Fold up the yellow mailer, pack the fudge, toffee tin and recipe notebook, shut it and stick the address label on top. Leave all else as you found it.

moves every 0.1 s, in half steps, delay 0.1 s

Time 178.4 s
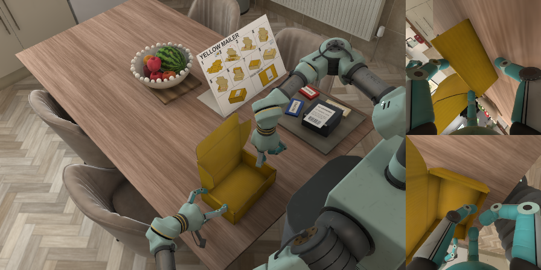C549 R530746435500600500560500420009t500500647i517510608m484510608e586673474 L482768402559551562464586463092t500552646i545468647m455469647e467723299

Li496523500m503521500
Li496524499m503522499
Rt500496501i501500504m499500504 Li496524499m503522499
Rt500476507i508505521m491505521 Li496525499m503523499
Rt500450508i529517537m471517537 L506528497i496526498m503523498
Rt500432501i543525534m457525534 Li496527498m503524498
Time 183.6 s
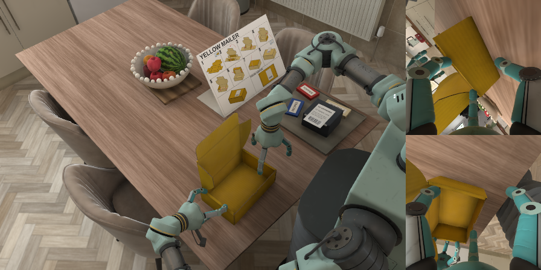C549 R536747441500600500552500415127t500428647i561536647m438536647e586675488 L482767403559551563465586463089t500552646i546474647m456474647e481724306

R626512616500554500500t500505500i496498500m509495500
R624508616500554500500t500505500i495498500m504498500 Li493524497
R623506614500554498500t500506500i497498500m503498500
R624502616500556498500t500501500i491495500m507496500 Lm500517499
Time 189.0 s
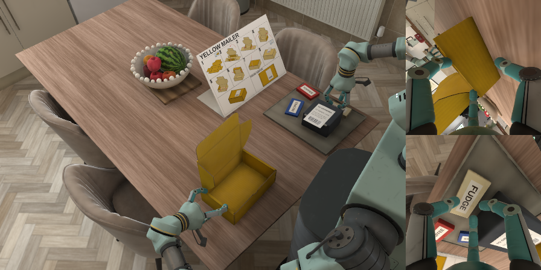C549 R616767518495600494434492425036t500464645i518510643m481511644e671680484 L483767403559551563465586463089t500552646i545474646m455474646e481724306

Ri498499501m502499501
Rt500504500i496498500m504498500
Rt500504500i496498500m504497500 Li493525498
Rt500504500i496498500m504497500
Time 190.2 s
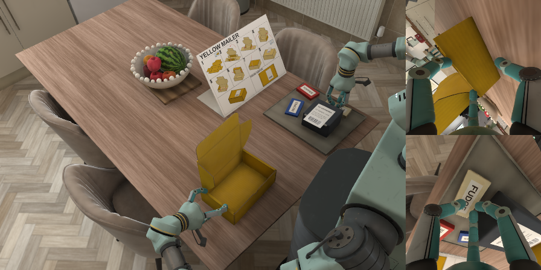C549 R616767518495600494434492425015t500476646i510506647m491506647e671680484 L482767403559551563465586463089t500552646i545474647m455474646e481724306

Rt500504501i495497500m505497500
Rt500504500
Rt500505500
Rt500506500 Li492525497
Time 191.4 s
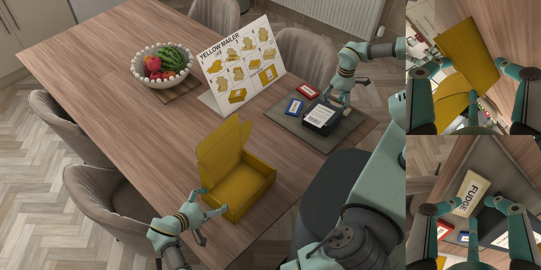C549 R616767518495600494434492425057t500463647i532518647m468518647e671680484 L482766403559551563465586463089t500552646i545474647m455474647e481724306

hold
R498500498502498498500m497502499
hold
hold
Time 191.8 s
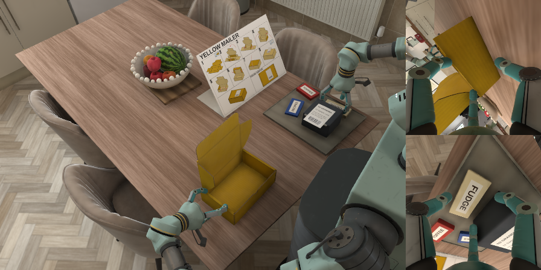C549 R616768518495600494434492425089t500447647i545527647m454526647e671680484 L482766403559551563465586463089t500552646i545474647m455474647e481724306

R500498500 Lm500518498
hold
Ri501500500
R498500498502500500500
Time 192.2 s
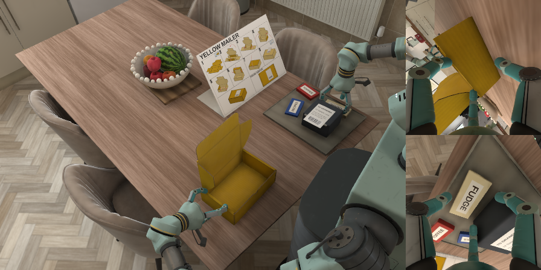C549 R616768518495600494435493424090t500447647i546527647m454527646e671680484 L483767403559551562465586463089t500552646i545474646m455474646e481724306

Lm501518499
hold
R500498498
R500498498500498498500
hold
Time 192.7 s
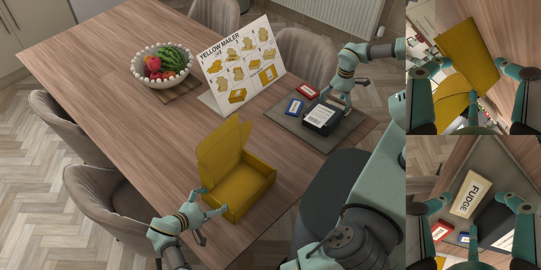C549 R616768518495600495435493424090t500447647i546527647m454527646e671680484 L483767403559551562465586463089t500552646i545474646m455474646e481724306

hold
R498500498502500500500
Lm501518500
hold
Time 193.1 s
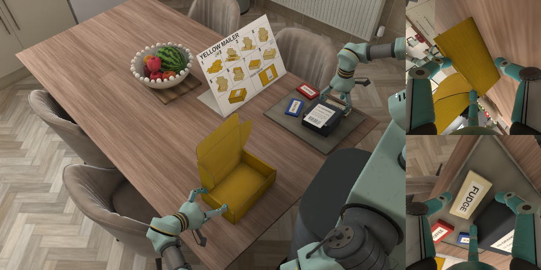C549 R616768518496600495436494424090t500447647i546527647m454527646e670680484 L483767403559551562465586463089t500552646i545474646m455474646e481724306

R500500498 Li493525497
R498506498
R498514498
R495520497
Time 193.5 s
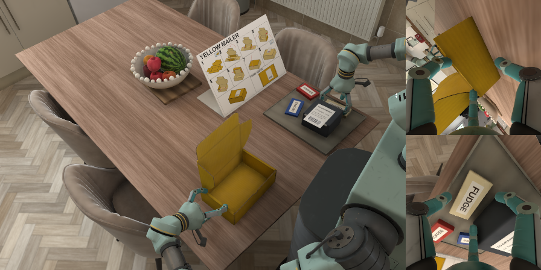C549 R616769518496600496435494424090t500447647i546527647m454527646e670680484 L482767403559551563465586463089t500552646i545474646m455474647e481724306

R497520496
R497520496
R498518498
R498518498e489498508
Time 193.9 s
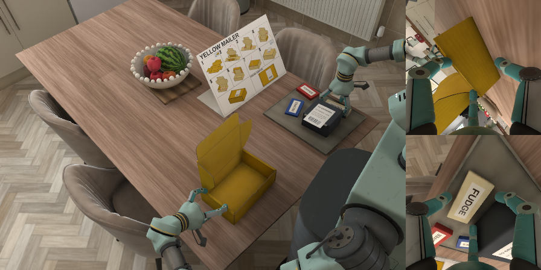C549 R616772518496600496435494424090t500447647i546527647m454526646e669681485 L482766403559551563465586463089t500552646i545474646m455474647e481724306

R498516498
R498510498
Lm501518499
Rm501501501
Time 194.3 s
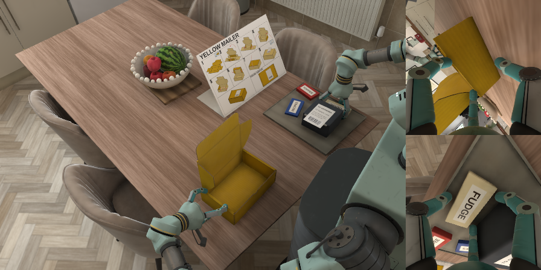C549 R616776518496600496435494424090t500447647i546527647m454526646e668681486 L482766403559551563465586463089t500552646i545474646m455474647e482724306

Rm501502501
hold
Rt500505500i496498500m504499500
R500498500
Ri496498500
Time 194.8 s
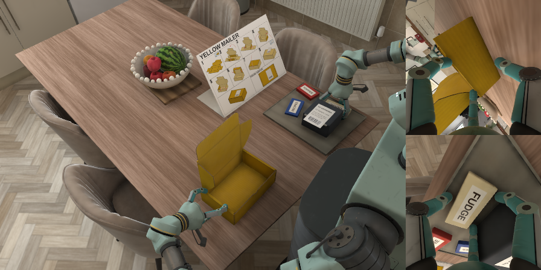C549 R616776518496600495435494424087t500449647i545526647m455526647e668681486 L482766403559551563465586463088t500552646i545474646m455474647e482724306

R500498502t500505500i496497500m504497500
Rt500505500i496497500m504497500
Rt500505500i496497500m504497500
Rt500505500i496498500m504497500
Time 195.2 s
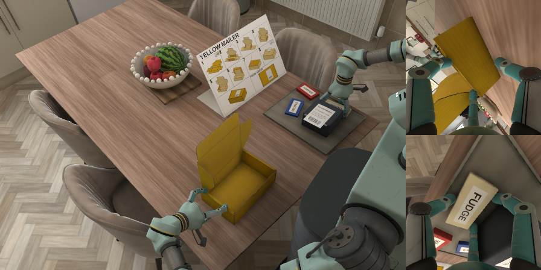C549 R616776518496600496435494424076t500455647i540523647m459523647e667681486 L482766403559551563465586463088t500552646i545474646m455474647e482724306

Rt500501500i495498500m504497500
Ri495497500m505497500
Ri500500499
Rm505497499
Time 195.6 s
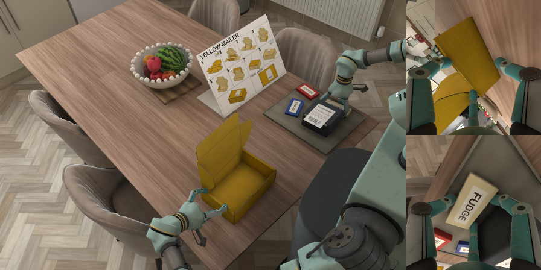C549 R616776518496600496435494424070t500456647i536522647m463522647e667681486 L482767403559551563465586463088t500552646i545474646m455474647e482724306

Rm505497499
hold
Rm504496500
Rm504496500
Rt500504499i496497500m503497499
Rt500509498i491494498m508494497
R500498498t500514497i486491497m513491495
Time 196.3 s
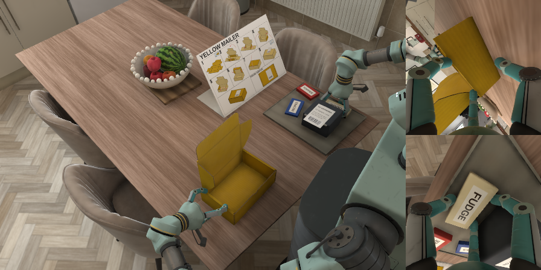C549 R616776518496600496436494424067t500456647i536522646m467520647e667681486 L482766403559551563465586463088t500552646i545474646m455474647e482724306

hold
R500496498t500515497i491492498m510490497
Rt500514497i496492499m505490498
Rm504489498
Ri498491499m503488498
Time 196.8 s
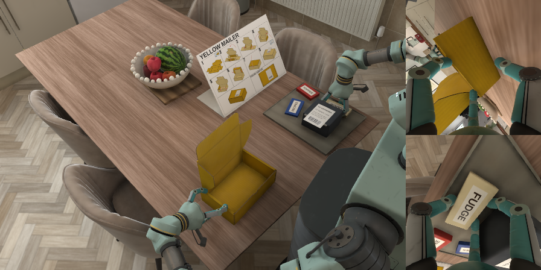C549 R616776518496600496435494424057t500457647i528520645m474519645e668681486 L482766403559551563465586463088t500552646i545474646m455474647e482724306

R500480500
R503454504
R503424506502498498500i499490498m503488498
R503404504503498495500 Lm501518499
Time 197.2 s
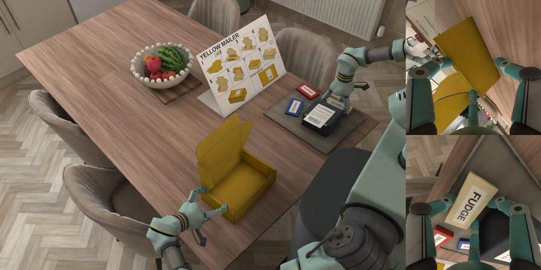C549 R617772519496600496435494424057t500456647i528519645m474519645e669681485 L482766403559551563465586463088t500552646i545474646m455474646e482724306

R488394490505494495500
R467394471507486495500i500491499m501488498
R434416444505474495500
R402450416503462495500
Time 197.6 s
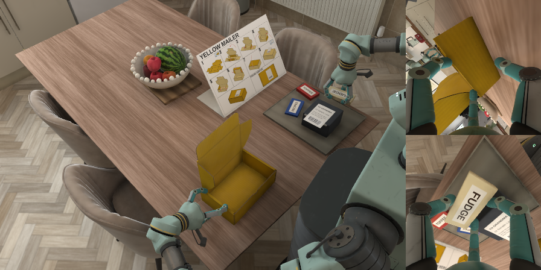C549 R614754516499600499440498420057t500455647i529518645m474518645e673678483 L482766403559551563465586463088t500552646i545474646m455474646e482724306

R381478397502454498500
R371492389500450498500e414496544 Le502508502
R371496387500448500500i501490499e398494546
R371496387500448500500e382492545
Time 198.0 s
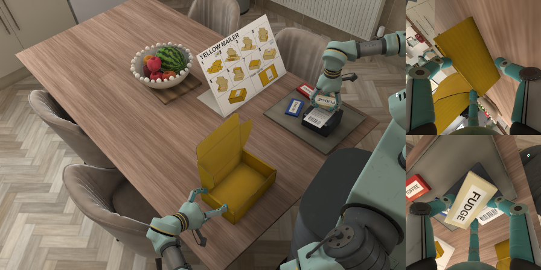C549 R594750499500600500463500407057t500455647i529518645m474518645e664677488 L482767403559551563465586463088t500552646i545474646m455474646e482724306

R371496387498448500500
R371496387498448500500i492495497m508493497
R371496387498450500500
R371496387500450500500
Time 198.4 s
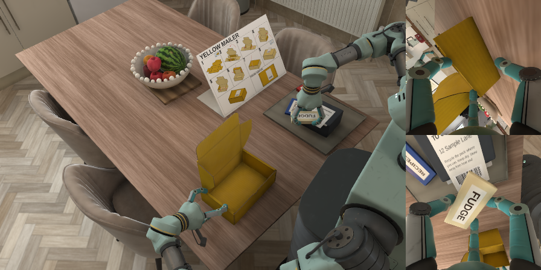C549 R572750479500600500494500400057t500455647i528518645m475518645e641676495 L482767403559551563465586463088t500552646i545474646m455474646e481724306

R371496387500450500500e328496501
R369496387500448500500
R371498387498448500500i495492499m507490497
R371498387498448502500
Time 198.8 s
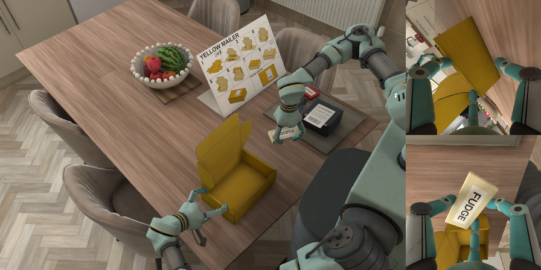C549 R550750460501600500525500403056t500456646i527519644m475519645e611676496 L482767403559551563465586463088t500552646i545474646m455474646e481724306

R373500386498450502500
R371500389500450502500
R371504389500450500500
R373506390500450500500
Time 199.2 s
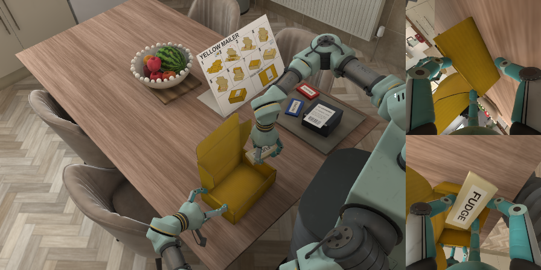C549 R527750440501600500553500415056t500456646i527519645m476519645e583677486 L482767403559551563465586463089t500552646i545474646m455474646e482724306

R394530407498458500500
R425564433496468499500
R458598464495482497500i496492498m506489497
R482616487495492497500
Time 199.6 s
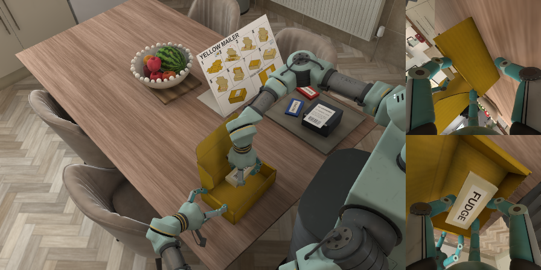C549 R510757424502600499572498431056t500456646i527519645m476519645e561680471 L482767403559551563465586463089t500552646i545474646m455474646e482724306

R496608499495498497500
R500584502
R500552502
R500526502
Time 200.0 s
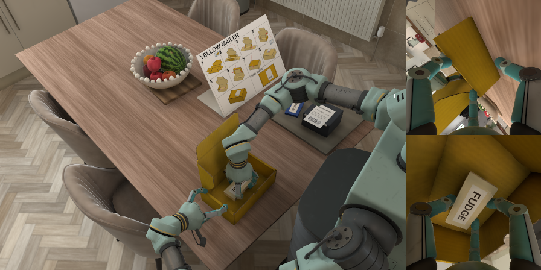C549 R509775423505600497573494432056t500456646i527519645m476519645e559693466 L482767403559551563465586463089t500552646i545474646m455474646e481724306

hold
hold
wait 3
R502498502i496491497m505489497
hold
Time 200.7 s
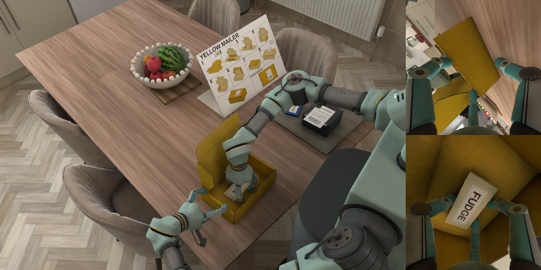C549 R509777423504600497573495432056t500456646i527519645m476519645e559695466 L482767403559551563465586463089t500552646i545474646m455474646e482724306

Lm501519499
R500498502
hold
Ri497492498m505489497
Rt500514498i496494499m506491498
Rt500507499i499496499m502495499
Rt500499500i500499500m499500500
Rt500499500i501501500m498501500
Rt500498500i503501500m497501500
